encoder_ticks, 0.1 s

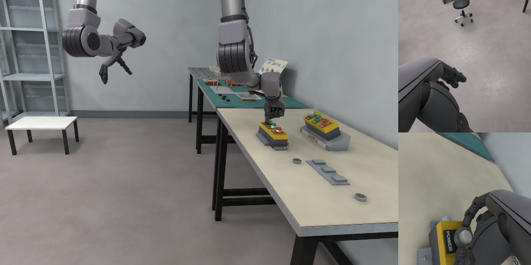R joints -12 10 86 3 -38 10, 398 -353 863, 0 -1 -100, 99 -12 0, 18, tips 15 23 108, 23 70 110, 5 43 73, -11 40 65, -27 38 59. L joints -27 -4 126 -30 -96 123, 251 345 1023, 40 -8 -92, 49 -82 28, 96, tips 15 12 123, 26 -105 124, 5 -106 125, -16 -106 122, -40 -102 103. Torso joints 679. Base. Camera -776 -497 1211, 87 36 -34, 39 -92 4
1917,2162,3024,2087,1620,2165,18,15,23,108,23,70,110,5,43,73,-11,40,65,-27,38,59,1739,2000,3483,1712,958,3446,96,15,12,123,26,-105,124,5,-106,125,-16,-106,122,-40,-102,103,679,0,0,2048

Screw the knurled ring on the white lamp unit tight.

1916,2163,3024,2090,1620,2166,18,15,24,108,23,68,110,5,44,74,-11,40,66,-27,38,59,1739,2001,3483,1712,958,3446,96,15,12,123,26,-105,124,5,-106,125,-16,-106,122,-40,-102,103,679,0,0,2048
